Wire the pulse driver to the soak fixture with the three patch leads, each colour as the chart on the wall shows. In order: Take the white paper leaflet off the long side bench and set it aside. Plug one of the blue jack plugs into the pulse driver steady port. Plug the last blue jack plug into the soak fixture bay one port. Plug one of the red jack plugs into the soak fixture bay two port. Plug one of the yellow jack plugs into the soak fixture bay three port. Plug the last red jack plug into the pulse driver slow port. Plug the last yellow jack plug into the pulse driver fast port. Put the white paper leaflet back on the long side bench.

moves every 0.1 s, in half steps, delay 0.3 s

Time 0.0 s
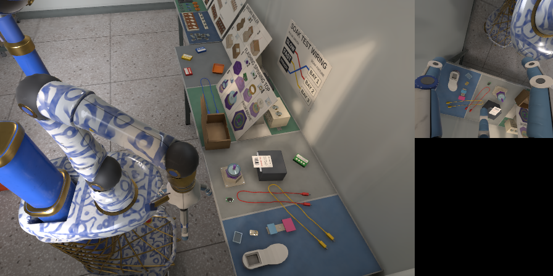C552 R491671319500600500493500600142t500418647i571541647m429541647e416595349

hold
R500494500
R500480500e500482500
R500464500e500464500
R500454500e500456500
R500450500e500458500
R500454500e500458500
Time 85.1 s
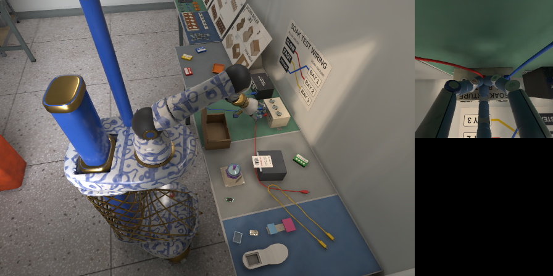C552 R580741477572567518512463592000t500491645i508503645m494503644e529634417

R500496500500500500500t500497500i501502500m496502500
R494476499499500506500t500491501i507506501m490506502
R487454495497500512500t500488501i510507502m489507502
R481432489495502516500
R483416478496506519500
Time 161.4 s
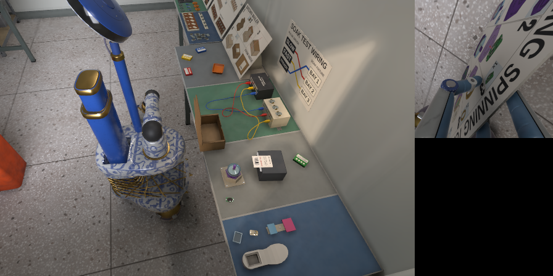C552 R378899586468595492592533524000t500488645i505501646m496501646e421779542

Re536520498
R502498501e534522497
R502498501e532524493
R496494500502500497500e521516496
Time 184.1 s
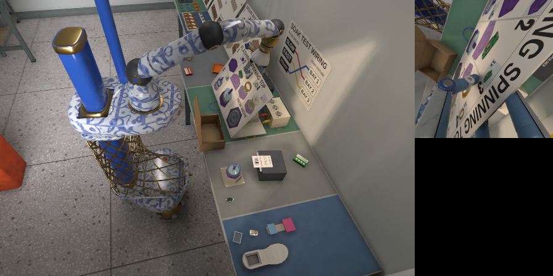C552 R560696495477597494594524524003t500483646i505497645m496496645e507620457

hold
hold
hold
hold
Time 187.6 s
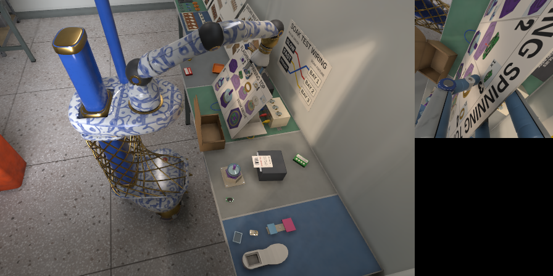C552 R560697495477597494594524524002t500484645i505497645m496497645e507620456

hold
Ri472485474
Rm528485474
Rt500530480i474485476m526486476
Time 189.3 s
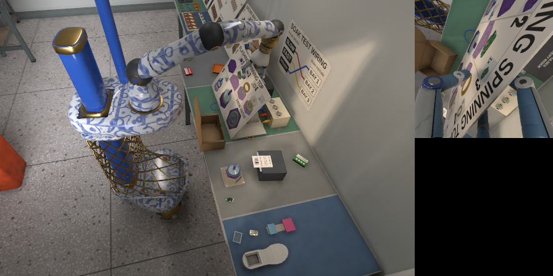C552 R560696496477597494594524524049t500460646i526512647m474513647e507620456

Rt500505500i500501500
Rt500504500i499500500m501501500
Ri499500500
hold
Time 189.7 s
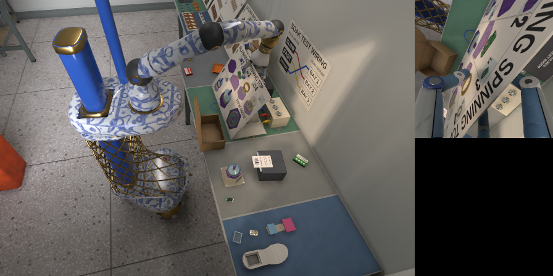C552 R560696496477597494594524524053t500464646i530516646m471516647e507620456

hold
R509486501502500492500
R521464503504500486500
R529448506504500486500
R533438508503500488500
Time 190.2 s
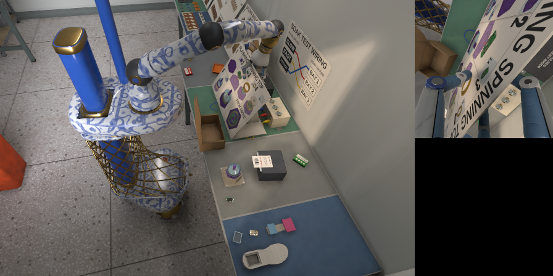C552 R560696496477597494594523524050t500467647i529516646m471517647e507620456

R533436508503500488500
R533434508503500488500
R531438507502500489500
R526450506502500492500
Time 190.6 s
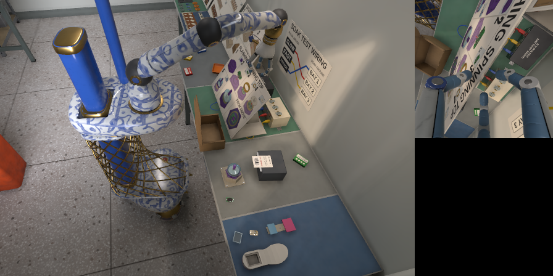C552 R566686497486599497596514524050t500467647i529516646m471517647e505617458

R519466504501500494500
R506484501
hold
R500500500
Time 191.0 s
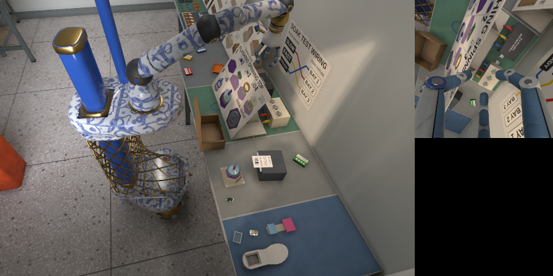C552 R573673499494600499597506524050t500467647i529516646m472517647e504617462

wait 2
R494484499501500498500
R486462496
R470444492500500496500
R454440487500500496500e458450468
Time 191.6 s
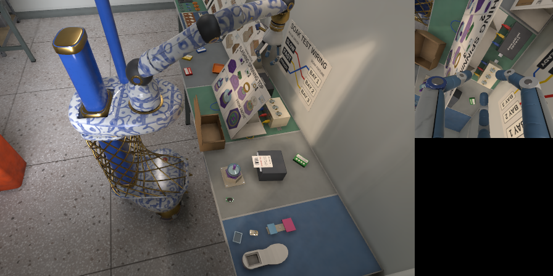C552 R574672499495600499597505524050t500467647i529516646m472517647e504617463

R439448482
R428460481501500498500
R419466480
R414468477
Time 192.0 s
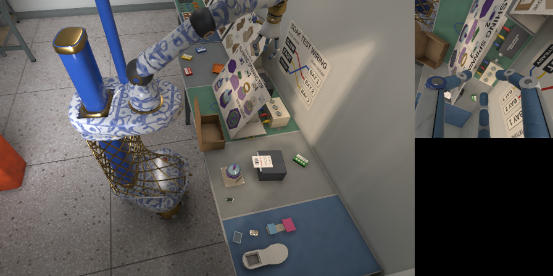C552 R568661497498600499597502524050t500467647i529516646m472517647e498609459

R426474479502500501500
R439478482500500500500
R458486489
hold
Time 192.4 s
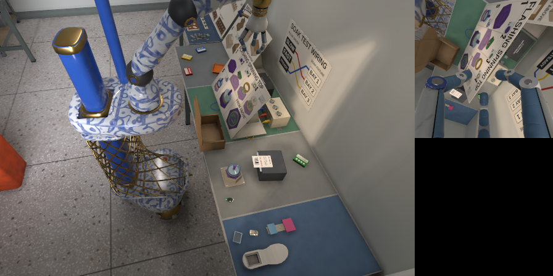C552 R551654493500600500597500524050t500467647i529516646m472517647e481595452

hold
hold
hold
hold
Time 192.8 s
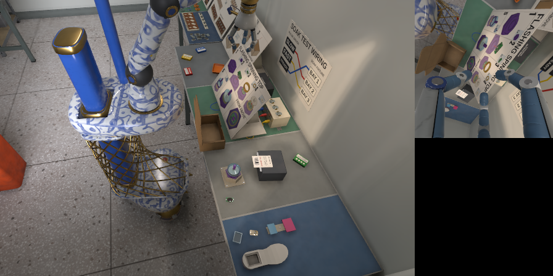C552 R542650490501600500597499524050t500467647i529516646m472517647e470589451

hold
hold
hold
hold
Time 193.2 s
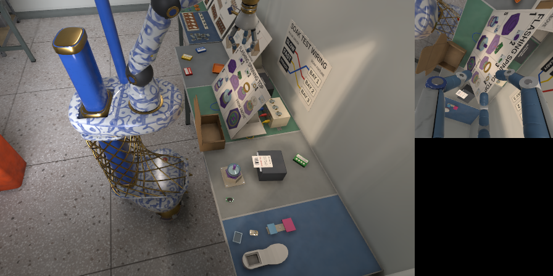C552 R542650490500600500597500524050t500467647i529516646m472517647e471589451

hold
hold
hold
hold
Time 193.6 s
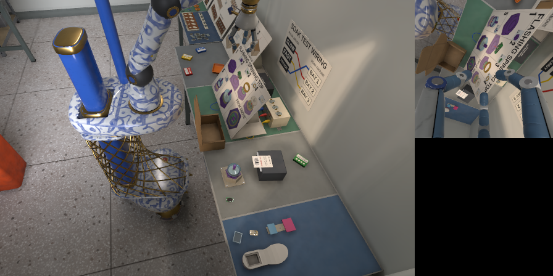C552 R542651490500600500597500524050t500467647i529516646m472517647e471590451

hold
hold
hold
hold
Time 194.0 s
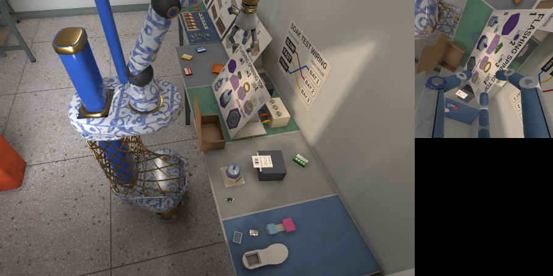C552 R542651490500600500597500524050t500467647i529516646m472517647e471590451

done
